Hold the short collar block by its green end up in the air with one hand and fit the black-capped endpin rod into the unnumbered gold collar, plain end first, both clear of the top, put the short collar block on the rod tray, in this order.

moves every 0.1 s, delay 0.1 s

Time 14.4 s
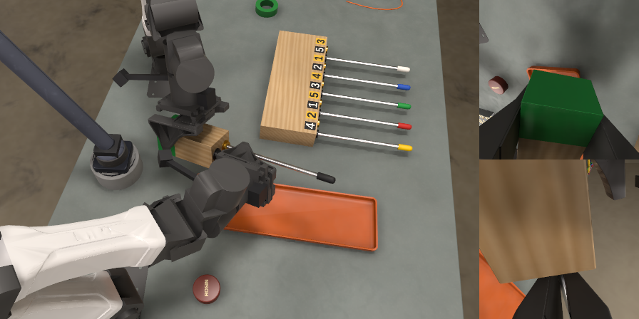C559 R504655357553531579503406535006 L468662359506588454551537577060

R491499505501496501500 L509483483490500495500
R496499502500499500500 L506484485491501497500
R496500502 L506484486
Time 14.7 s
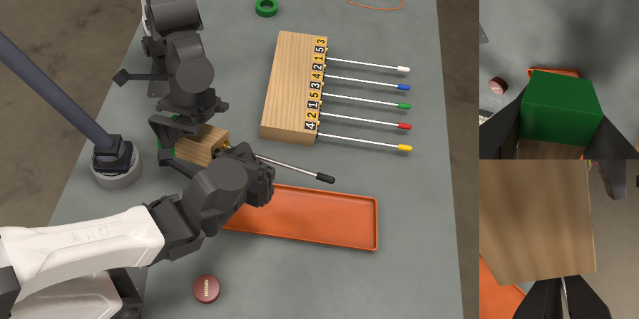C559 R504656357553532578503407536006 L468662359505588454552537577060

hold
R496499503
hold
R496499503501498500535
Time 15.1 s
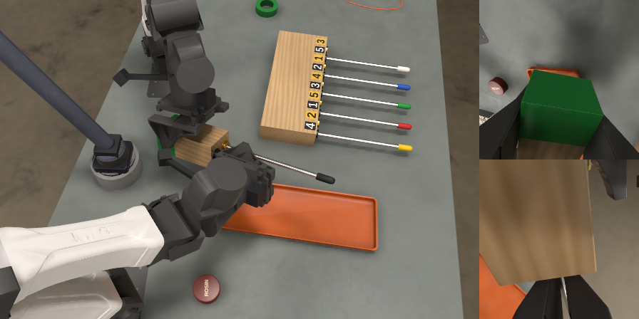C559 R504656357553532578503407536006 L468662359505588454552537577060

hold
hold
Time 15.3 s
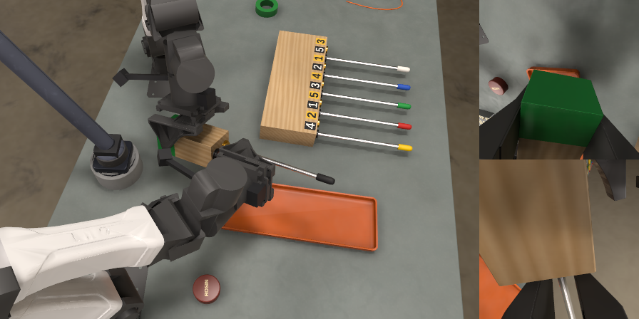C559 R504655357553531579503406535042 L468662359505588454552537577060

R497501502500499500500
R496500500
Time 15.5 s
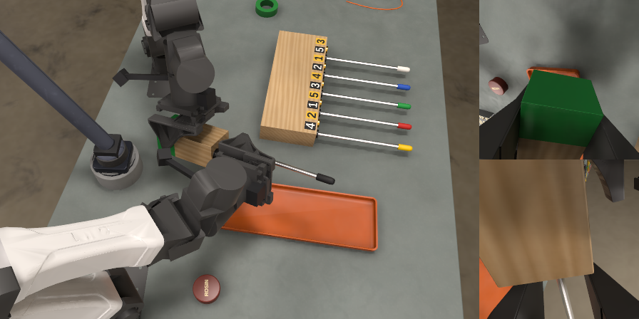C559 R503655357553531579503406535041 L468662359505588454552537577060

R491497490
R485492478
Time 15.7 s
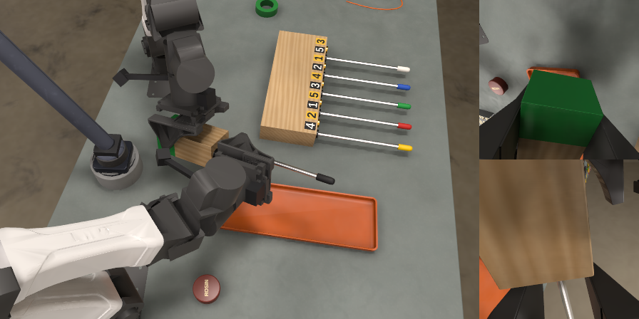C559 R503655356553531579503406535041 L468662359505588454552537577060

R482490463499499501500
R484492452497499502500 L507485484
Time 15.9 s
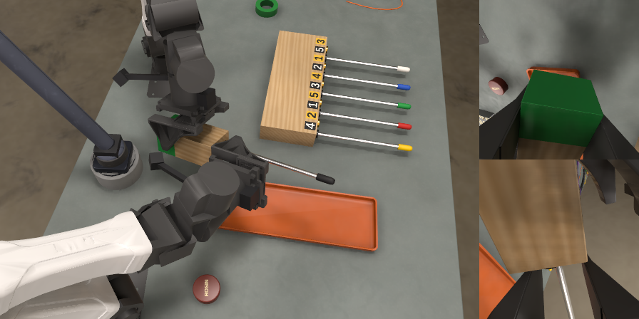C559 R500653351552531579502406535041 L468662359505588454552537577060

R491498444493498503500 L514487476492499497500
R498501443491497504500 L523490467493498497500
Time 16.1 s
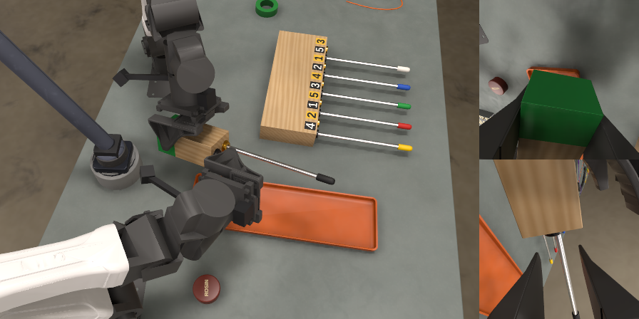C559 R498652344552533579503407537041 L468662359505588454552537577060

R505500441491497505500 L533494456496496497500
R507497440491497504500 L539497450498494497500
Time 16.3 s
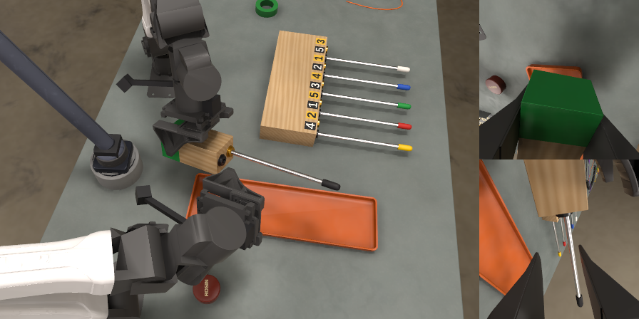C559 R498653331549542577506411545041 L472664354505590456549536579060

R509497440491497504500 L537497453502490497500
R509497442492497503500 L531496461506487498500
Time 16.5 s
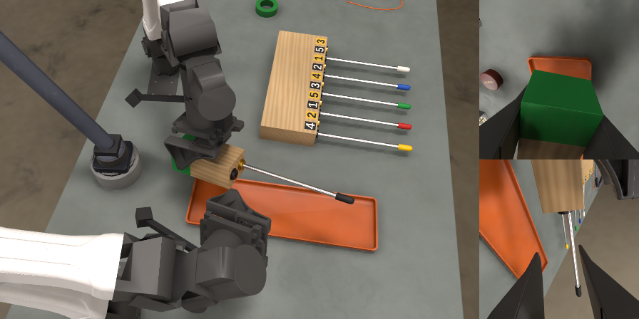C559 R500653321546548575508414550041 L478666347507592461546532583060

R509498445493497503500 L524494472508486500500
R508498450493497503500 L519494480509485500500
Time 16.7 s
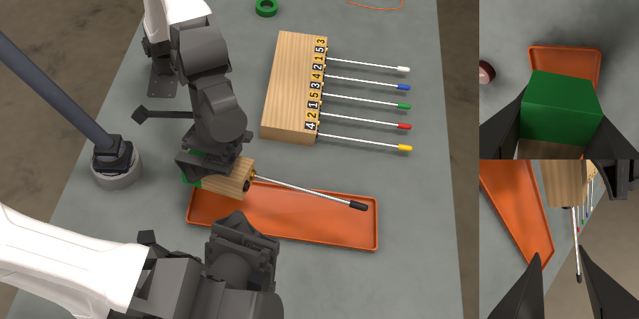C559 R501653311544552573508416554041 L481667344508595469538526589060

R508498455494498503500 L514495485509486500500
R507498463495498503500 L514497488509487499500
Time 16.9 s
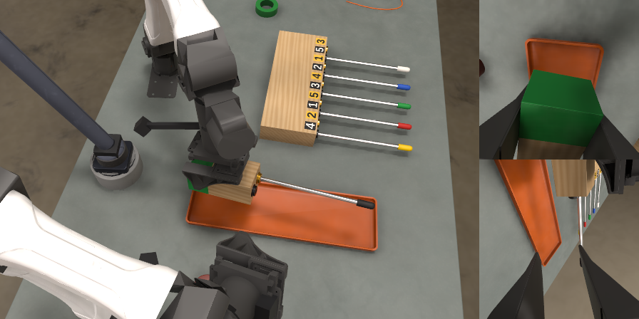C559 R503653303542556572509419558041 L483668342508597479530518594060

R504499476 L513503488507489499500
R502500487 L513509488504491498500
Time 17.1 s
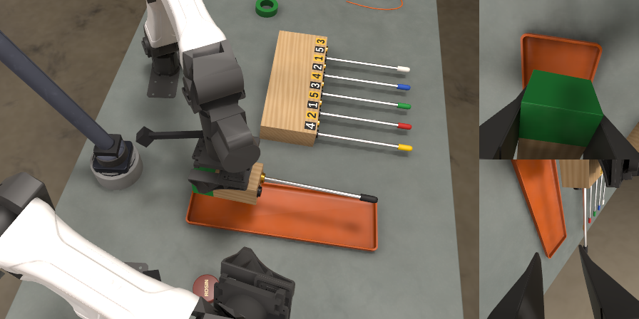C559 R504653298540558571510420560041 L484670342508599487523511597060

R501500495499500500500 L510515489502494498500
L509515491500496498500
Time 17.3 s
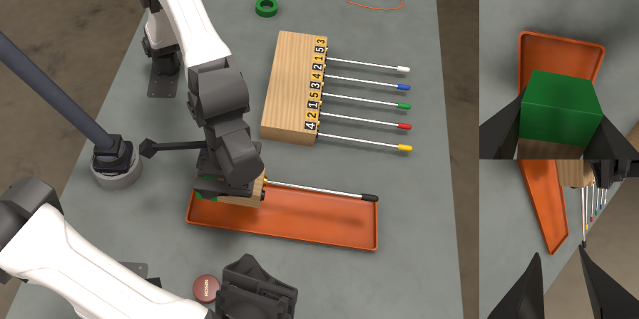C559 R503653298540558571510420560041 L485675341508599491519507598060

L509507491498498497500
L508498492
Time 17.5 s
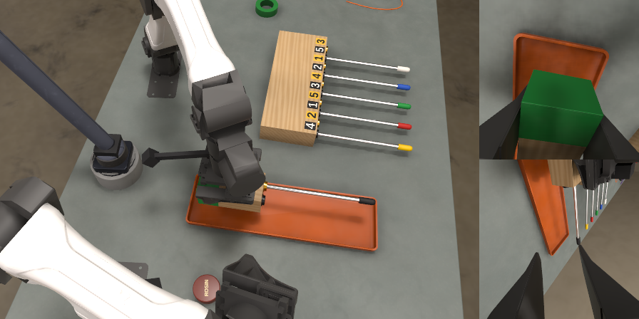C559 R504653298540558571510421560041 L485678340507599493518506598060

L507493494
hold
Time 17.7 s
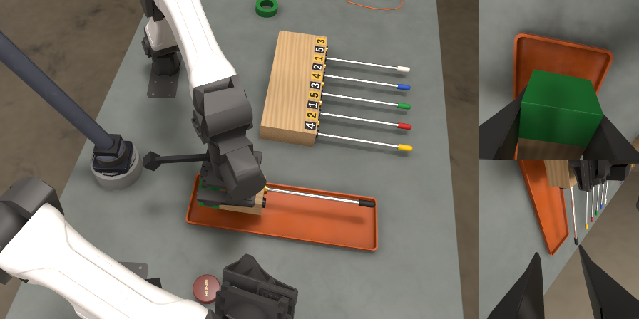C559 R504653298540558571510420560041 L485678340507599492519506598060

L507493494
L506499493497499497500
L507505493497498498500
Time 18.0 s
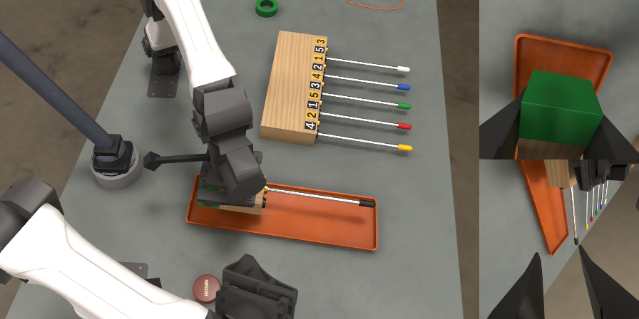C559 R504653298540558571510420560041 L485679340507599492519506598060

L507509493497498499500
L505510492
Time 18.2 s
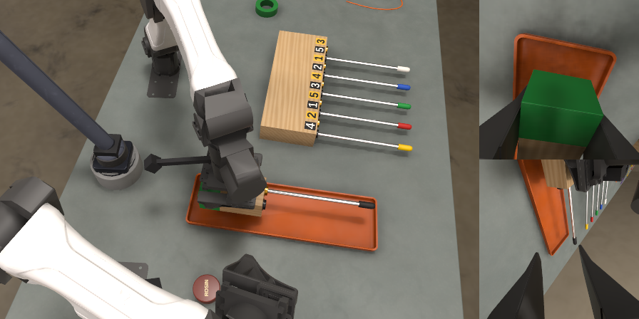C559 R504653298540558571510420560041 L486681340506600493517506598060

L505508493
L506506494
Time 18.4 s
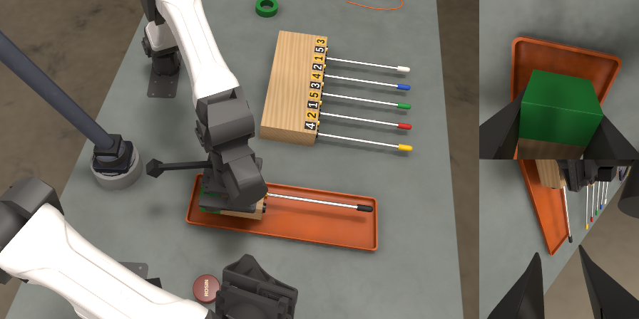C559 R504653298540558571510420560041 L485684339505600493517506598060

L505505496498499498500
L504505498498499499500
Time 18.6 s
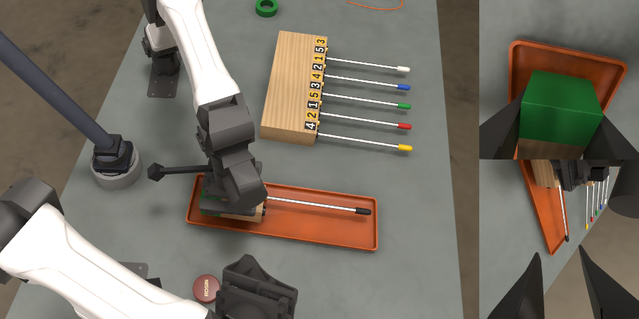C559 R504653298540558571510420560041 L485686339506600493517506598060

L502504499499500499500
L500506501500500500500
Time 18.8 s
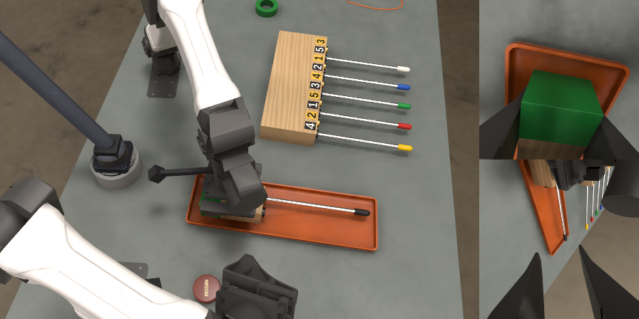C559 R504653298540558571510420560041 L485688339505600493517506598060

hold
L501506501
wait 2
L501506501500500500513
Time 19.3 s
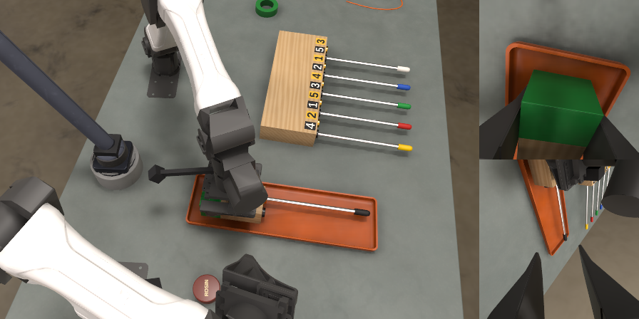C559 R504653298540558571510420560041 L485688339505600493517506598060

hold
hold
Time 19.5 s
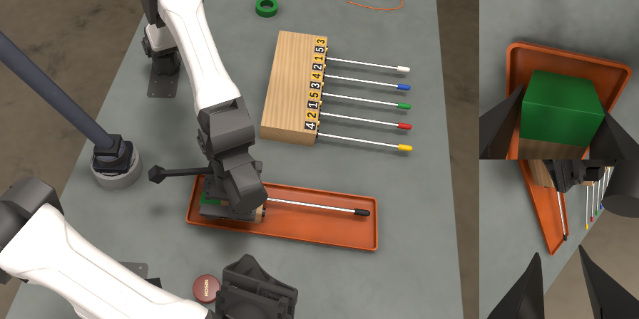C559 R504653298540558571510420560041 L485688339505600492517507598073

hold
L500499503
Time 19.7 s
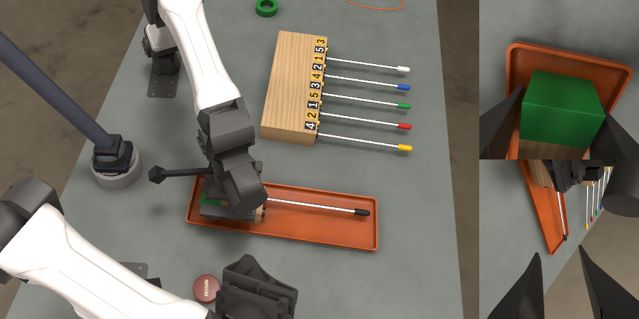C559 R504653298540558571510420560041 L485688339505600493517507598073

L499488504
L498474505
L500458503
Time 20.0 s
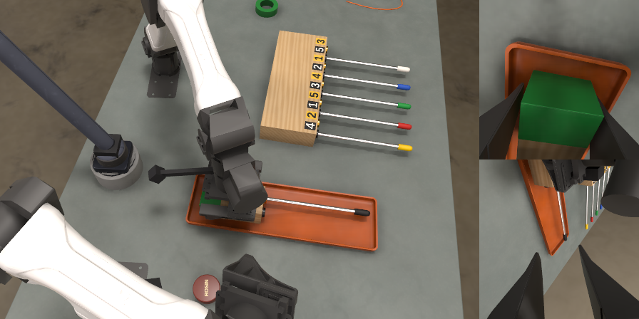C559 R504653298540558571510420560041 L485687340504600494517505598073

L501450500
L500449499
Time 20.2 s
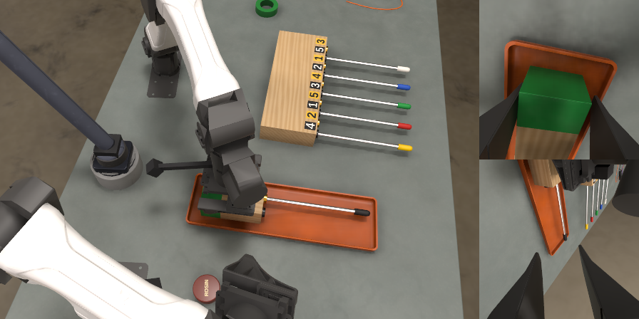C559 R504653298540558571510420560041 L485680341504600494517505598073

L500455501
L499459502
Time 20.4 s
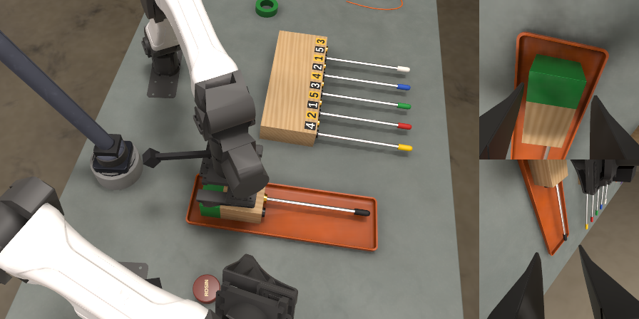C559 R504653298540558571510420560041 L485672340505600494517506598073

L500468503
L499479501
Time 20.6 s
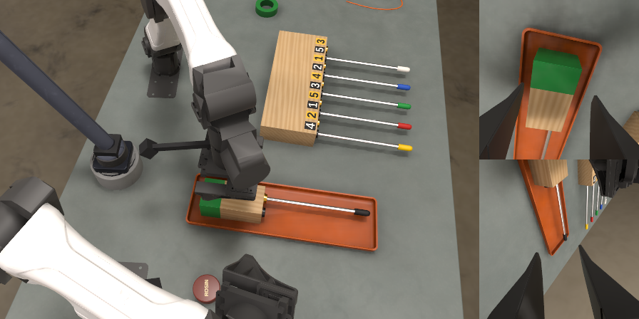C559 R504653298540558571510420560041 L485666341505600494517506598073

hold
hold
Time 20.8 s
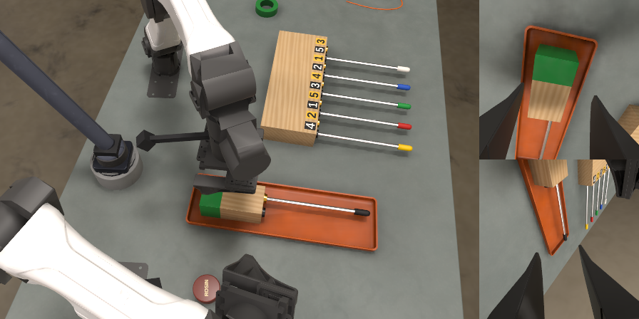C559 R504653298540558571510420560041 L484663341505600493517506598073

L500498500
hold
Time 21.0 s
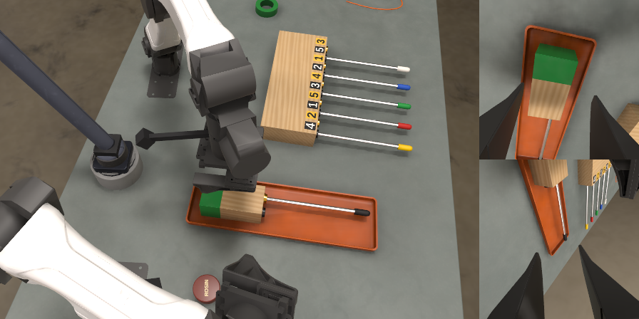C559 R504653298540558571510420560041 L484662341505600493517506598073

hold
hold
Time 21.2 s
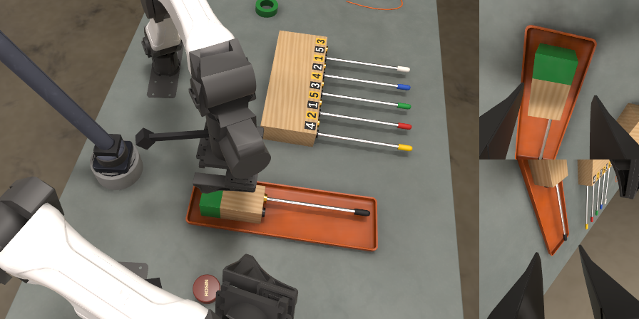C559 R504653298540558571510421560041 L485662341505600493517506598073

hold
hold
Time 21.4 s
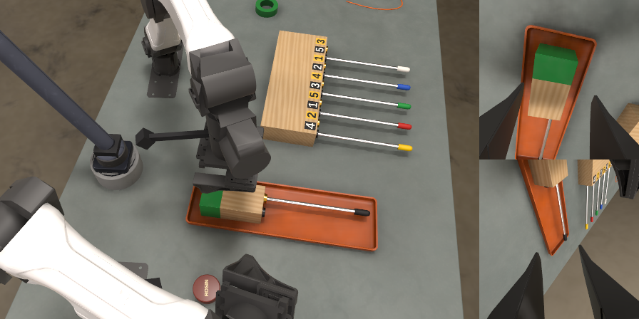C559 R504653298540558571510421560041 L485662341505600493517506598073

hold
hold
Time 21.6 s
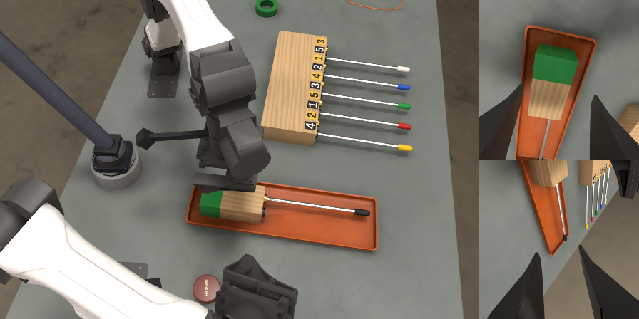C559 R504653298540558571510421560041 L485662341505600493517506598073

hold
hold
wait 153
done
